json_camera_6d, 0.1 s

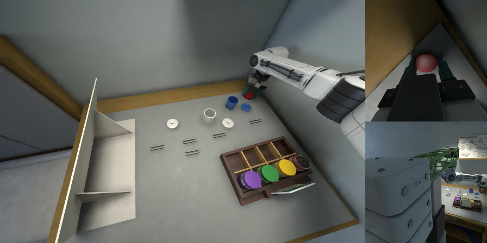R 390 -157 711, -1 53 85, 93 31 -19, 54. Base. Head -12 58. Camera 542, 0 -53 -85
{"arm": {"position": [0.390, -0.157, 0.711], "rotation": [0.366, -0.788, 0.496, 0.931, 0.314, -0.189], "gripper": 0.054}, "base": [0.000, 0.000, 0.000], "head": [-0.208, 1.012]}

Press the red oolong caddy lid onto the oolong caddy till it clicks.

{"arm": {"position": [0.390, -0.157, 0.711], "rotation": [0.366, -0.789, 0.494, 0.931, 0.313, -0.190], "gripper": 0.040}, "base": [0.000, 0.000, 0.000], "head": [-0.209, 1.012]}
